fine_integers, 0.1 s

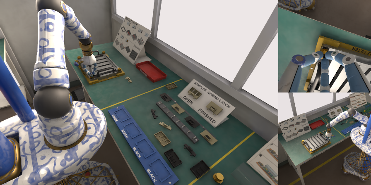R 310 449 64, 1 1 -100, 21 98 1, 6, tips 0 -12 147, 9 5 146, -9 6 146. Base. Camera 80 -443 677, 44 61 -66, 84 -54 6
31014,44864,6365,3303,31145,165,641,0,-1218,14670,920,469,14585,-922,620,14603,0,0,0

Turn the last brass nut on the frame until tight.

30986,44855,5942,11528,29179,189,789,0,-1023,14573,994,707,14731,-1078,570,14700,-4,-5,0
